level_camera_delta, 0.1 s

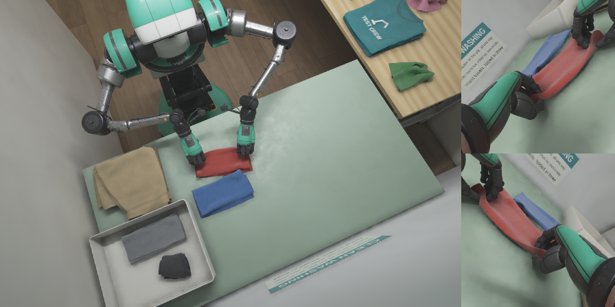R -162 1187 343, 11 97 -21, 45 -24 -86, 15, tips 16 38 120, 20 66 124, 4 70 124, -13 70 122, -27 71 109. L 23 1186 380, -3 97 -23, 10 24 97, 12, tips 17 -40 120, 21 -64 123, 4 -69 124, -13 -69 122, -28 -71 109. Base. Camera 1206, -2 96 29, 100 2 0

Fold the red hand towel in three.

R501500499497500499485t501512496i500490498m500494499r500495500l500496500 L500500498497500500488t500492498i499508499m500506499r500505500l500505500 B500500500
